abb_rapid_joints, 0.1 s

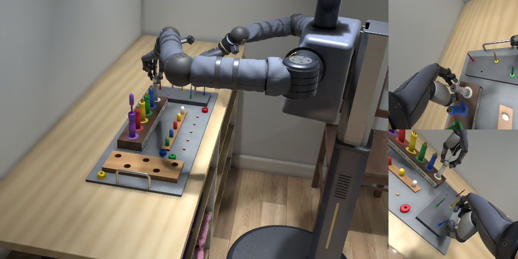R joints 62 64 -73 125 -134 56 -134, 503 -194 102, 12 5 -99, 92 38 12, 12, tips 18 28 106, 17 67 108, 6 43 74, -10 40 66, -22 39 59. L joints 88 18 -91 81 66 -58 35, 633 -20 140, 2 3 -100, -83 55 0, 23, tips 15 -28 124, 24 -67 125, 5 -65 124, -10 -43 56, -22 -42 51. Torso joints 676. Base. Camera -102 1437 854, 32 -81 -50, -92 -39 5
T_ROB_R: MoveAbsJ [62.1,64.0,-72.5,125.2,-134.3,56.4,-134.2], vmax, fine, tool0;
T_ROB_R: g_MoveTo 12.4;
T_ROB_R: Set_thumb [17.5,27.6,106.1];
T_ROB_R: Set_index [17.2,66.5,108.0];
T_ROB_R: Set_middle [6.4,43.4,74.2];
T_ROB_R: Set_ring [-9.7,40.1,65.9];
T_ROB_R: Set_little [-21.6,39.2,59.4];
T_ROB_L: MoveAbsJ [88.0,18.3,-90.6,80.7,66.5,-58.0,34.9], vmax, fine, tool0;
T_ROB_L: g_MoveTo 23.1;
T_ROB_L: Set_thumb [14.5,-27.7,124.4];
T_ROB_L: Set_index [24.5,-67.2,125.5];
T_ROB_L: Set_middle [5.4,-64.5,124.2];
T_ROB_L: Set_ring [-9.8,-42.8,55.9];
T_ROB_L: Set_little [-21.7,-42.1,51.0];
Set_torso [675.7];
Set_base [0.0,0.0,0.0];

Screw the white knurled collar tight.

T_ROB_R: MoveAbsJ [62.1,64.1,-72.5,125.2,-134.3,56.3,-134.2], vmax, fine, tool0;
T_ROB_R: g_MoveTo 12.9;
T_ROB_R: Set_thumb [17.5,27.4,106.4];
T_ROB_R: Set_index [17.0,66.4,107.9];
T_ROB_R: Set_middle [6.3,43.6,73.6];
T_ROB_R: Set_ring [-9.8,40.1,66.0];
T_ROB_R: Set_little [-21.5,39.1,59.4];
T_ROB_L: MoveAbsJ [88.9,13.1,-91.9,80.5,55.6,-71.3,64.2], vmax, fine, tool0;
T_ROB_L: g_MoveTo 22.9;
T_ROB_L: Set_thumb [15.0,-28.4,124.3];
T_ROB_L: Set_middle [5.4,-64.2,124.9];
T_ROB_L: Set_ring [-9.9,-43.1,55.7];
T_ROB_L: Set_little [-21.2,-41.6,51.3];
